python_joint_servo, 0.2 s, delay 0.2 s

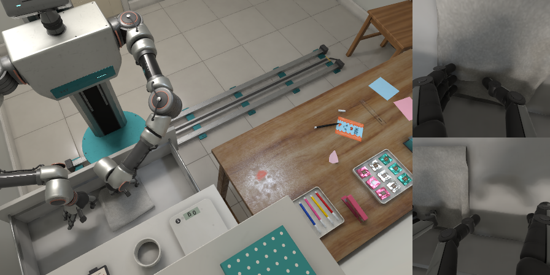R joints 80 48 -105 118 74 -67 156, 522 -215 660, 2 12 -99, 13 -99 -11, 83, tips 0 -11 145, 23 100 132, 0 89 139, -23 99 132. L joints 83 -1 -114 70 -89 66 -9, 495 -65 618, -1 2 -100, 16 -99 -2, 47, tips 0 11 144, 23 -54 147, 0 -54 146, -23 -54 146. Torso joints 533. Base. Camera 1050 30 1857, -42 25 -87, 51 86 1
right.servo_j([1.395, 0.835, -1.837, 2.058, 1.284, -1.163, 2.723])
right.gripper.move(0.083)
right.move_thumb(0.000, -0.011, 0.145)
right.move_index(0.023, 0.100, 0.132)
right.move_middle(0.000, 0.089, 0.139)
right.move_ring(-0.023, 0.099, 0.132)
left.servo_j([1.443, -0.018, -1.994, 1.218, -1.546, 1.155, -0.152])
left.gripper.move(0.047)
left.move_thumb(0.000, 0.011, 0.144)
left.move_index(0.023, -0.054, 0.147)
left.move_middle(0.000, -0.054, 0.146)
left.move_ring(-0.023, -0.054, 0.146)
torso.move(0.533)
base.move(0.000, 0.000, 0.000)

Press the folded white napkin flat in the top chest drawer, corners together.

right.servo_j([1.396, 0.834, -1.836, 2.058, 1.285, -1.163, 2.722])
right.move_index(0.023, 0.102, 0.129)
left.servo_j([1.442, -0.072, -2.011, 1.155, -1.532, 1.219, -0.160])
left.gripper.move(0.049)
left.move_thumb(0.000, 0.012, 0.145)
left.move_index(0.023, -0.055, 0.147)
left.move_middle(0.000, -0.054, 0.147)
left.move_ring(-0.023, -0.055, 0.147)
